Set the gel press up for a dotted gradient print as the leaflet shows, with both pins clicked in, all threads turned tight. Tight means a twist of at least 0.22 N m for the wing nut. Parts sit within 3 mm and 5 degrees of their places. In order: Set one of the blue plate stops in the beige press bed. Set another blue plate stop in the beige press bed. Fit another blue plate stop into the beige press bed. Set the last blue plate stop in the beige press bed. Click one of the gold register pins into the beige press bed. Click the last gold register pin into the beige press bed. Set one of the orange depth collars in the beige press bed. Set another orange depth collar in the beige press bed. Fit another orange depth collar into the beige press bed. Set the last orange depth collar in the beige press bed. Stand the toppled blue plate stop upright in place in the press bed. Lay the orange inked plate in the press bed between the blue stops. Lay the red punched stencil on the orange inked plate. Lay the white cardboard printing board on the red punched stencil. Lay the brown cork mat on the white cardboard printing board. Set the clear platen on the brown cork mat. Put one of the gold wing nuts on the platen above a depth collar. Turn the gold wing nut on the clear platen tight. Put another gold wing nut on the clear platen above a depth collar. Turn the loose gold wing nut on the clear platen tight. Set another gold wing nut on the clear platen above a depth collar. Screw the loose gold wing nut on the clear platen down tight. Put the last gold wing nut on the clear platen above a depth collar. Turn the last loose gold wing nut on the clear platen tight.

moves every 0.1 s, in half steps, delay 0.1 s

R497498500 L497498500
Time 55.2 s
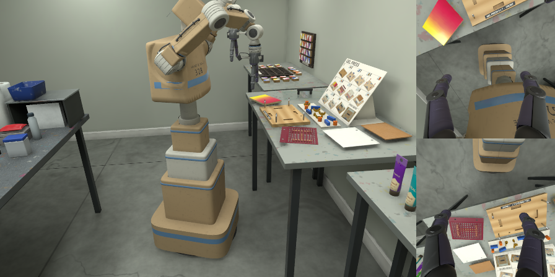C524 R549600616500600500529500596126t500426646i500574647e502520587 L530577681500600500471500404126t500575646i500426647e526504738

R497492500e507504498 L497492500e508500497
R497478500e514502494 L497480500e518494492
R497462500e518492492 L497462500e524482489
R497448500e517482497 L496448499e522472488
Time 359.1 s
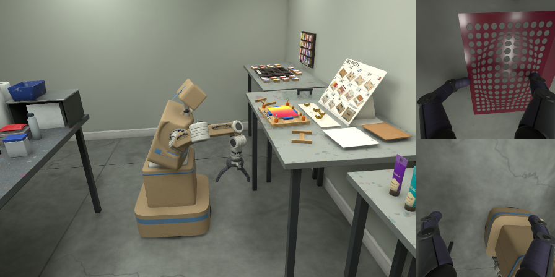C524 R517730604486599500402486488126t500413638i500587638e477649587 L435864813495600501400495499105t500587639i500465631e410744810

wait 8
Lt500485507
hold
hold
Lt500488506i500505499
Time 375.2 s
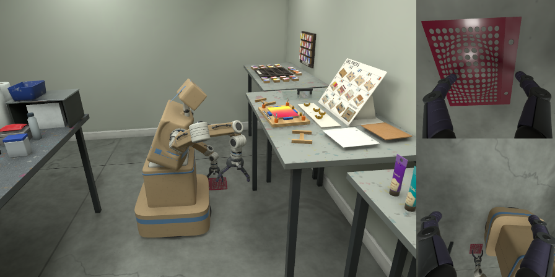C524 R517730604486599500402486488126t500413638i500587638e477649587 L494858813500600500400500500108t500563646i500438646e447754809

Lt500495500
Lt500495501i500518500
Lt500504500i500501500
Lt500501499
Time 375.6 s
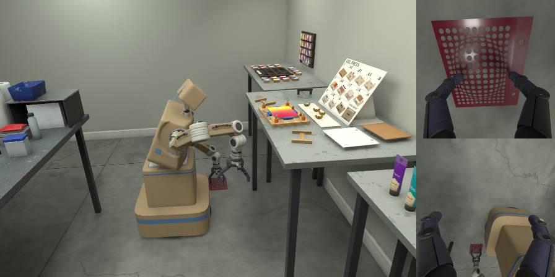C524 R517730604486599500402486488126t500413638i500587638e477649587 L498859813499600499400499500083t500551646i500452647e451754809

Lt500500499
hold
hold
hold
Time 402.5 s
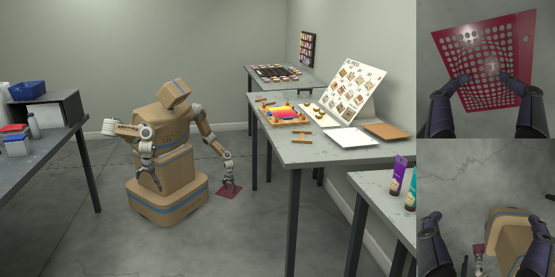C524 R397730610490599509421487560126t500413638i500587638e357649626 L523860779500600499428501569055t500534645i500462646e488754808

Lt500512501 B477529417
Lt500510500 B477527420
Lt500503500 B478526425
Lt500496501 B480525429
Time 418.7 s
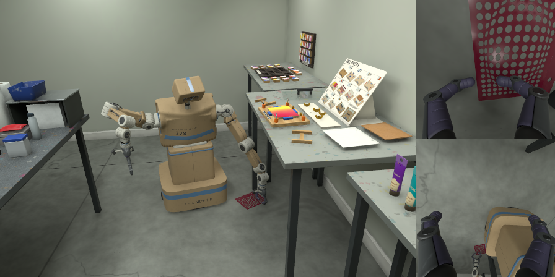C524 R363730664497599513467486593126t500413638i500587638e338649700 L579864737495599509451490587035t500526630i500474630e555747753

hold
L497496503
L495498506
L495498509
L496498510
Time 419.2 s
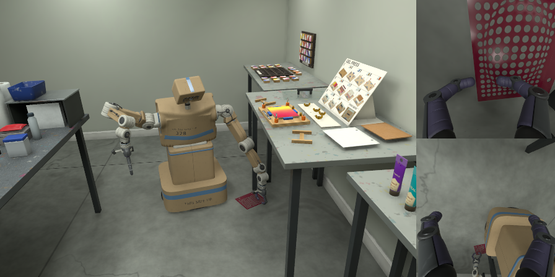C524 R363730664497599513467486593126t500413638i500587638e338649700 L579864738495599509451490587035t500526630i500474630e554747753

L498498511
L496496513i500500501
L498496514
L499496513
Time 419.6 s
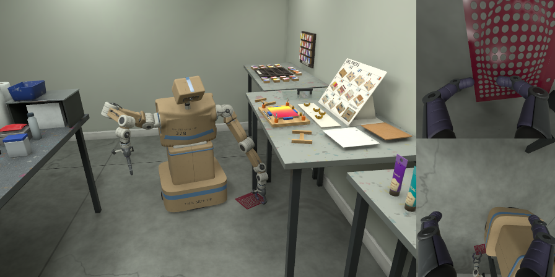C524 R363730664497599513467486593126t500413638i500587638e338649700 L578864739495599509451490587037t500526630i500473630e555747754

L499496510
L498496509i500502501
hold
Li500503501
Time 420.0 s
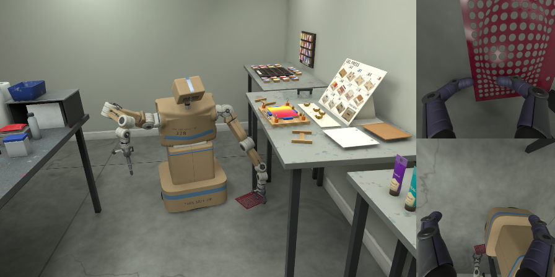C524 R363730664497599513467486593126t500413638i500587638e338649700 L578864740495600508452490587038t500527630i500472630e556747754

L499496507i500504501
hold
Li500505501
hold
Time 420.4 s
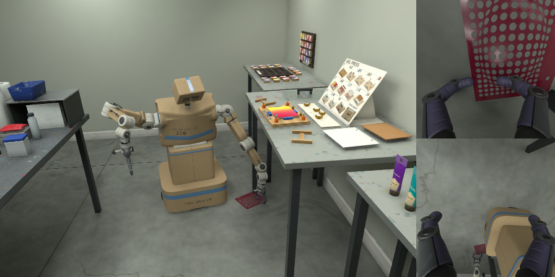C524 R363730664497599513467486593126t500413638i500587638e338649700 L578864740495600508452490587038t500527630i500472631e556747754

hold
Li500505500
hold
Li500506500
hold
hold
hold
Li500506499
hold
Li500507499
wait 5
L506490500500500497500i500508498e502504515
L502486504e506506532
L495484509
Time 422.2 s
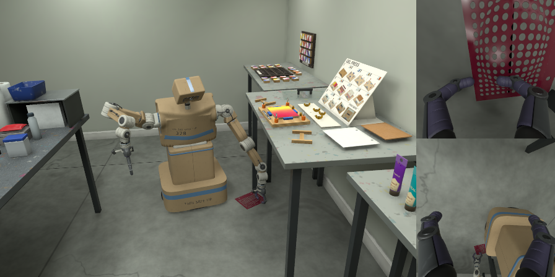C524 R363730664497599513467486593126t500413638i500587638e338649700 L579864740496600508451491587036t500526630i500474631e556747755

L490484510500498500500
L493484507
L497484506500500497500i500503498
L499484501i500496500
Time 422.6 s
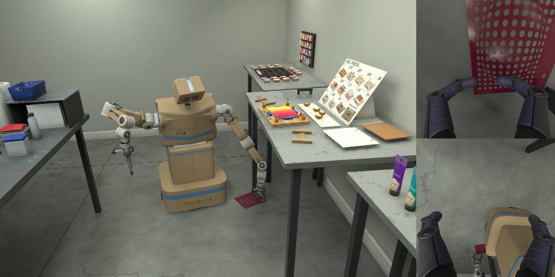C524 R363730664497599513467486593126t500413638i500587638e338649700 L578861741497600508451491587031t500526630i500479630e557749764

L497484500500500497500i500495501
L499498501500500500500i500495501
L499496499i500497501
hold
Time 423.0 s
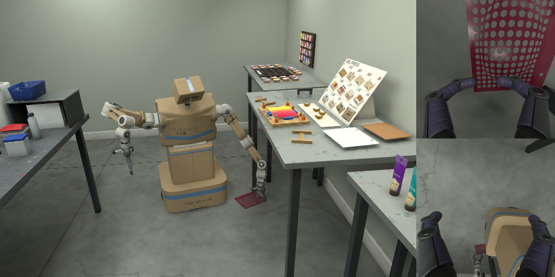C524 R363730664497599513467486593126t500413638i500587638e338649700 L578860741498600508451492587034t500526630i500475630e557749768

hold
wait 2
B502499502
B508496506
B515493511
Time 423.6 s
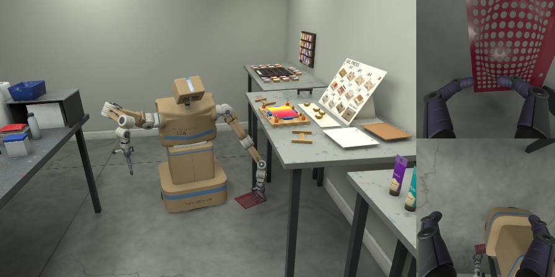C524 R363730664497599513467486593126t500413638i500587638e338649699 L578860741498600508451492587036t500527630i500474630e557749768

B522490516
B529487522
B535484526
B541481530
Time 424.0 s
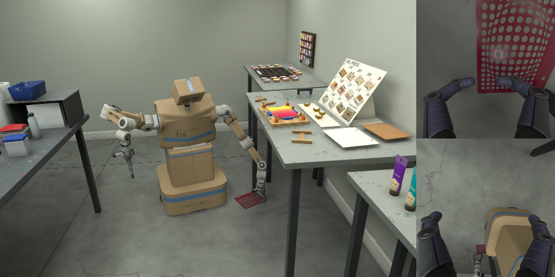C524 R366730651496599513463486592126t500413638i500587638e340649686 L578860738498600508447492585036t500527630i500474630e556749763

B545479533
B549478536
B551477538
B553477539
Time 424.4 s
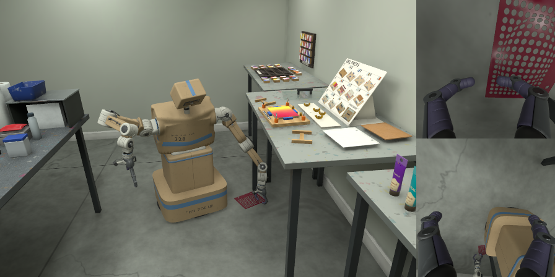C524 R375730625495599513455486588126t500413638i500587638e345649657 L578860731497600508440492579036t500527630i500474630e554749754

B552477539
B550478537
B548478536
B543481532
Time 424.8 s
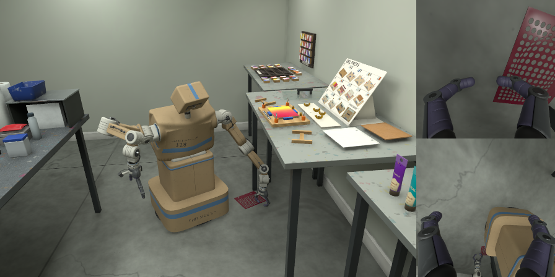C524 R389730595494599512445486582126t500413638i500587638e356649624 L579860722496600507431492572036t500527630i500474630e552749744

B539482529
B535484526
B528487521
B521491516
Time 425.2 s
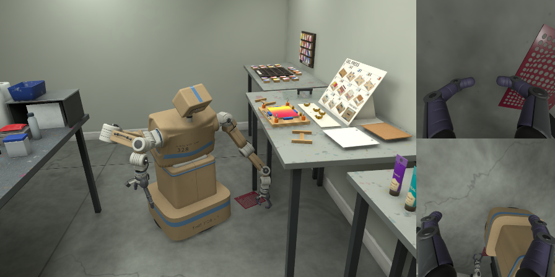C524 R402730573493599512438486577126t500413638i500587638e367649599 L580860716496600507425492566036t500527630i500474630e552749735

B513494510
hold
hold
hold
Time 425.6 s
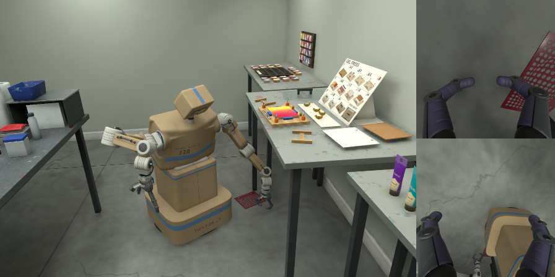C524 R408730565492599511436486575126t500413638i500587638e371649590 L581860714495600507423492564036t500527630i500474630e552749732

hold
hold
L495498523500510500500
L492498544500522503500
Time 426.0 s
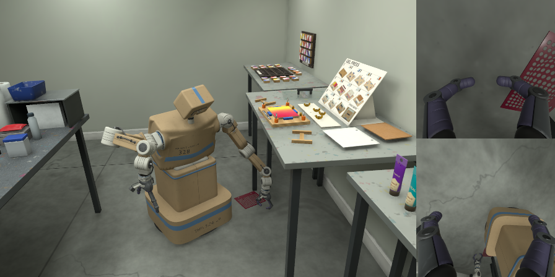C524 R408730566492599511436486575126t500413638i500587638e371649590 L581860714495600507423492564036t500527630i500474630e552749732

L490498561500530503500
L487498564500532503500
L486498566500532503500
L487498564500530503500
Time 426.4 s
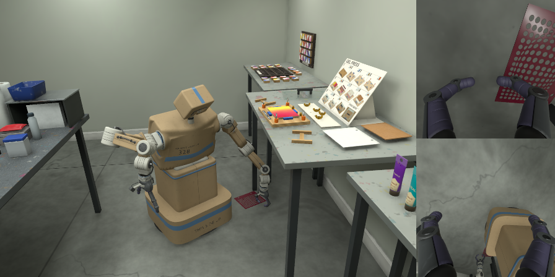C524 R408730566492599511436486575126t500413638i500587638e371649590 L579860725495600508436491577036t500527630i500474630e552748740

L491498554500526503500
L493498543499522501500
L494498524
L498498511500504500500
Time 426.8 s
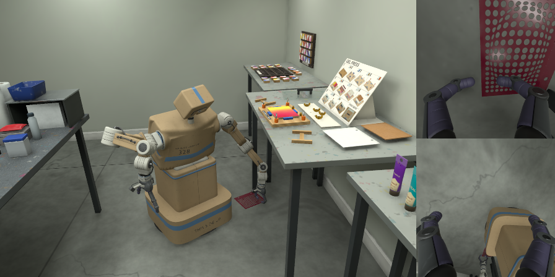C524 R408730566492599511436486575126t500413638i500587638e371649590 L577861736495599509453490587036t500527630i500474630e551746746

hold
hold
hold
hold
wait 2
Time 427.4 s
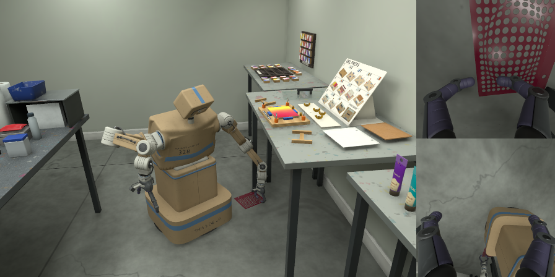C524 R408730566492599511436486575126t500413638i500587638e371649590 L577861738495599509454490588036t500527630i500474630e551746747

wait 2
Le487508499
Le477514498
Le473516500
L500496500e474514498
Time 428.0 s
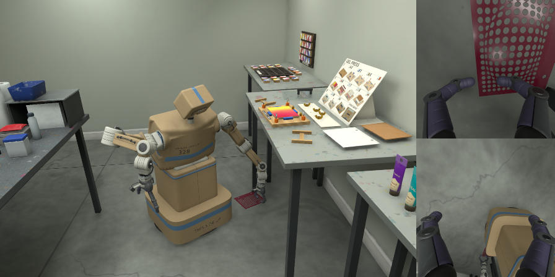C524 R408730566492599511436486575126t500413638i500587638e371649590 L577861738495599509454490588036t500527630i500474630e549747747

Le473514497
Le474514493
hold
L499498501
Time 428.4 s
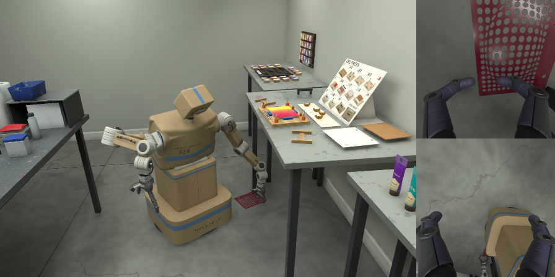C524 R408730566492599511436486575126t500413638i500587638e371649590 L577860737495599509454490588036t500527630i500474630e544750747

hold
L500498500
hold
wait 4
L500508500
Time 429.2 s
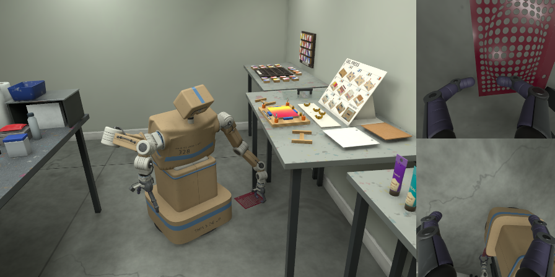C524 R408730566492599511436486575126t500413638i500587638e371649590 L577861738495599509454490588036t500527630i500474630e543750747

L499518501
L499518501
L500510500
hold
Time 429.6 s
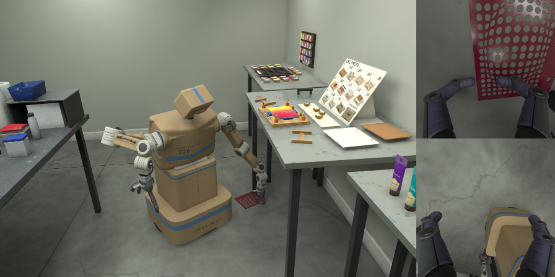C524 R408730566492599511436486575126t500413638i500587638e371649590 L577864738495599509454490588036t500527630i500474630e545750743

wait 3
L497498500
hold
hold
L499500501
hold
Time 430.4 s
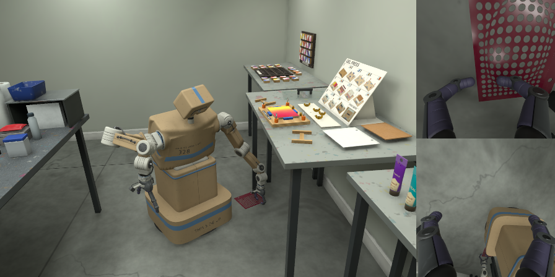C524 R408730566492599511436486575126t500413638i500587638e371649590 L577864738495599509454490588036t500527630i500474630e545750742

L500498500
Li500500501
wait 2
L499498501
L496498504i500499501
L496498507
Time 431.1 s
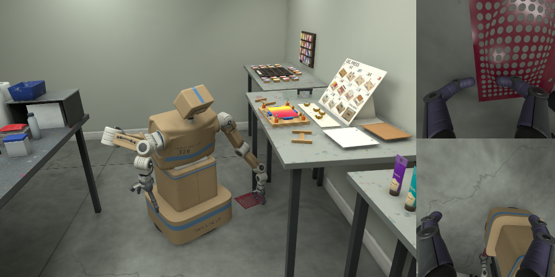C524 R408730566492599511436486575126t500413638i500587638e371649590 L577864738495599509454490588036t500527630i500474630e545750742

L495498509i500500501
L495498509
L496500507i500501501
L499498504
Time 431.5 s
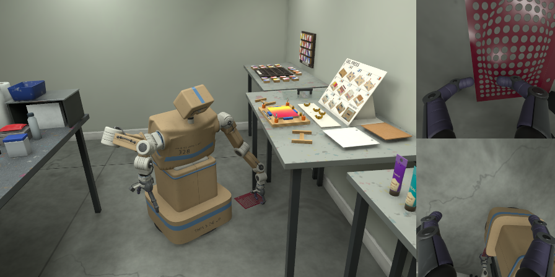C524 R408730566492599511436486575126t500413638i500587638e371649590 L576864739495600509454490588037t500527630i500473631e545750743

L499498504
Li500502501
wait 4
L499498504i500502500
L497498506
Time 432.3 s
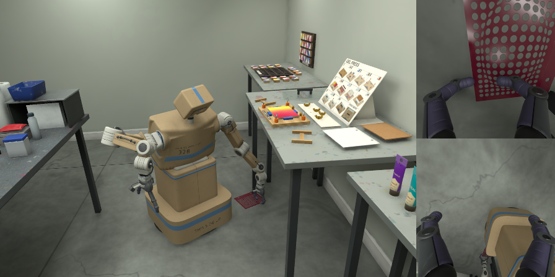C524 R408730566492599511436486575126t500413638i500587638e371649590 L576864739495600509454490588037t500527630i500473631e545750744

L499498507
Li500503500
Li500504500
L499498504
Li500505499
hold
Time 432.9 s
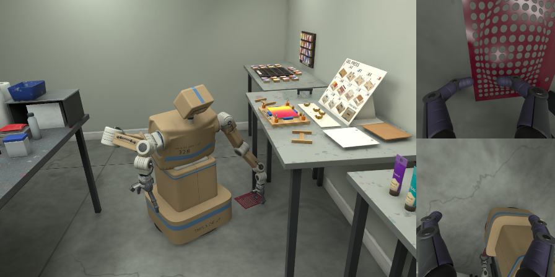C524 R408730566492599511436486575126t500413638i500587638e371649590 L576864740495600509454490588038t500527630i500472631e545750744

hold
L499498507i500506499
hold
L498498509
Li500507498
hold
hold
Li500508497
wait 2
L499494507i500509497
L499490507501500499500
L498488509
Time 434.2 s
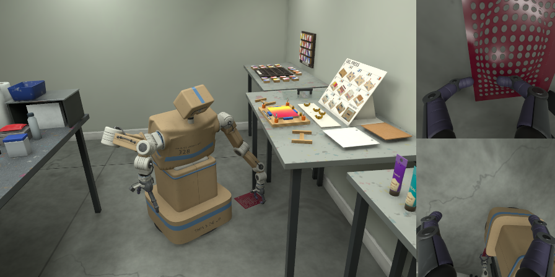C524 R408730566492599511436486575126t500413638i500587638e371649590 L576864740495600509454490588038t500527630i500472631e544750744

L498488509i500510496
L498488509500500497500
L498488509
L496488507500500497500i500510496
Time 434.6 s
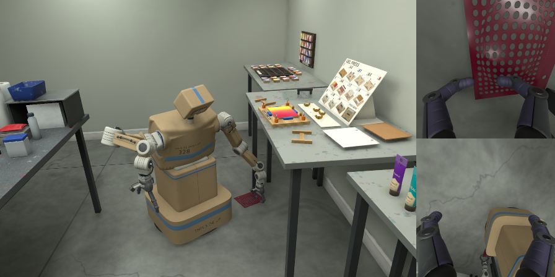C524 R408730566492599511436486575126t500413638i500587638e371649590 L576862740497600508455491589037t500527630i500473631e542750748

L499488504i500505498
L500490500i500496502
L500492500499498499500i500493503
L499494501
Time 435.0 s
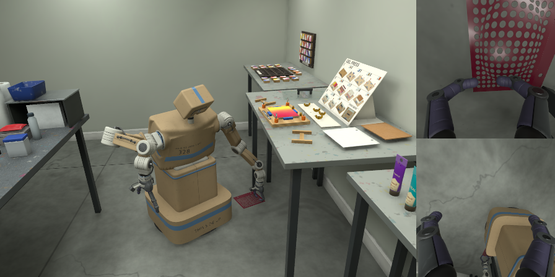C524 R408730566492599511436486575126t500413638i500587638e371649590 L576860741498600508454492589031t500526630i500479629e540750751

hold
hold
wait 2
Lt500521514
Lt500520514
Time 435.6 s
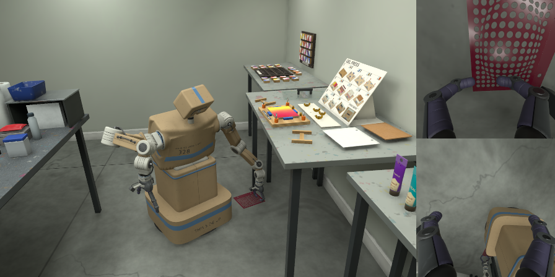C524 R408730566492599511436486575126t500413638i500587638e371649590 L576860741499600508454492588036t500527630i500474630e539749752

Lt500529510
Lt500537499
Lt500537495
Lt500531493
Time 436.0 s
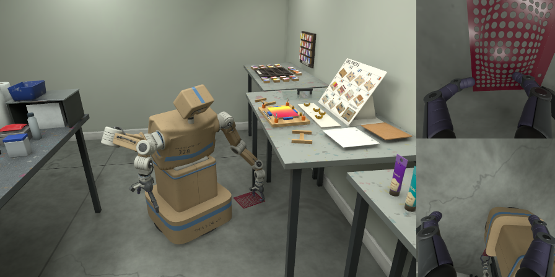C524 R408730566492599511436486575126t500413638i500587638e371649590 L576860741499600508454492588075t500566643i500474630e539749752

Lt500522491
Lt500515492
hold
Lt500504498
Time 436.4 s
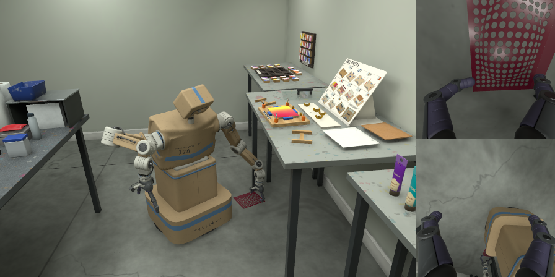C524 R408730566492599511436486575126t500413638i500587638e371649590 L576860741499600508454492588104t500595633i500474630e539749752

Lt500503499
Lt500503499
L500500500499502499500
L504508496491506498500t500500499
L508518491486510498500t500499500
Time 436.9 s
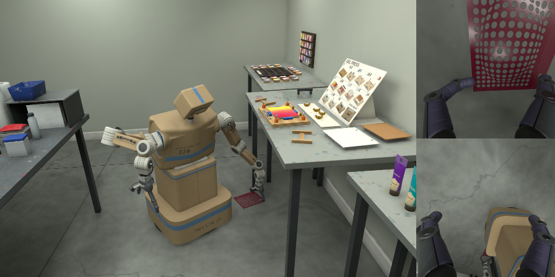C524 R408730566492599511436486575126t500413638i500587638e371649590 L576860741499600507455493589109t500600631i500474630e539749752

L508520491486508498500t500498501
L503516494491506498500
L500510497
L501506499499500499500
